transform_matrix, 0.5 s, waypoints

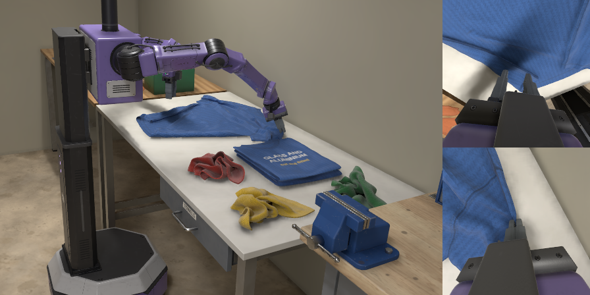R 729 -214 836, 47 3 -88, 80 -44 41, 3. L 348 143 919, -1 0 -100, -67 -74 1, 35. Base. Camera -389 -1926 1546, 41 84 -37, 91 -42 5
right matrix: 0.374 0.802 0.466 0.729 0.899 -0.436 0.028 -0.214 0.226 0.409 -0.884 0.836; gripper: 0.003
left matrix: 0.739 -0.674 -0.014 0.348 -0.674 -0.739 0.004 0.143 -0.012 0.006 -1.000 0.919; gripper: 0.035
base: 0.000 0.000 0.000

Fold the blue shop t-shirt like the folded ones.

right matrix: 0.374 0.802 0.466 0.729 0.900 -0.436 0.028 -0.214 0.226 0.409 -0.884 0.836; gripper: 0.006
left matrix: 0.799 -0.599 -0.062 0.294 -0.600 -0.800 0.000 0.059 -0.050 0.037 -0.998 0.899
